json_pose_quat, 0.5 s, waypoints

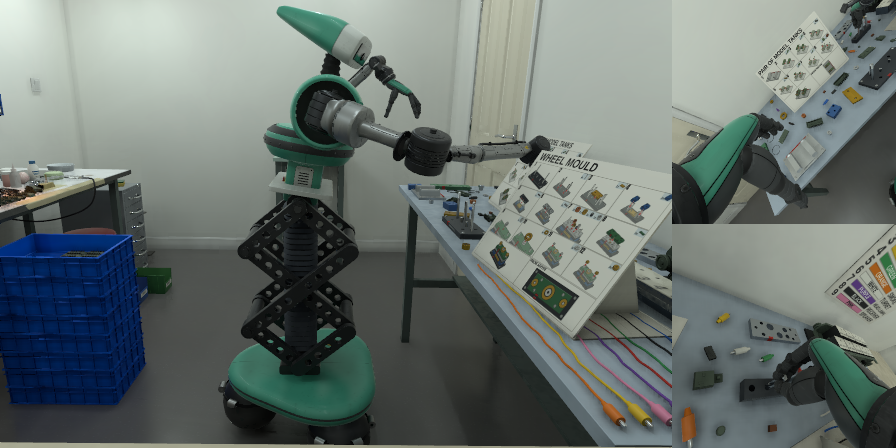R 712 -297 873, 9 -5 -99, 86 -50 10, 0, tips 15 39 124, 24 51 125, 6 56 125, -10 40 63, -21 39 56. L 337 350 1126, 1 0 -100, -97 26 -1, 96, tips 15 12 123, 21 -106 124, 4 -106 125, -13 -107 122, -28 -104 102. Base. Camera 65 -1418 1164, 1 97 -26, 100 -1 2
{"right": {"position": [0.712, -0.297, 0.873], "rotation": [0.043, 0.865, 0.499, 0.029], "gripper": 0.000, "thumb": [0.015, 0.039, 0.124], "index": [0.024, 0.051, 0.125], "middle": [0.006, 0.056, 0.125], "ring": [-0.010, 0.040, 0.063], "little": [-0.021, 0.039, 0.056]}, "left": {"position": [0.337, 0.350, 1.126], "rotation": [0.002, -0.609, 0.793, -0.003], "gripper": 0.096, "thumb": [0.015, 0.012, 0.123], "index": [0.021, -0.106, 0.124], "middle": [0.004, -0.106, 0.125], "ring": [-0.013, -0.107, 0.122], "little": [-0.028, -0.104, 0.102]}, "base": [0.000, 0.000, 0.000]}

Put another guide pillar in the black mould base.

{"right": {"position": [0.712, -0.296, 0.887], "thumb": [0.016, 0.045, 0.122], "index": [0.024, 0.049, 0.124], "middle": [0.006, 0.051, 0.123], "ring": [-0.009, 0.040, 0.059], "little": [-0.021, 0.041, 0.052]}}
